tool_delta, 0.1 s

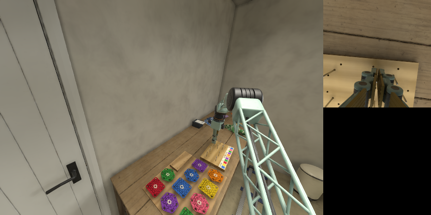R 530 695 908, 0 100 0, 72 0 70, 2. Base. Camera 776, 0 34 94, 100 0 0

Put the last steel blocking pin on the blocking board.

R500500501500500500498 B500500500
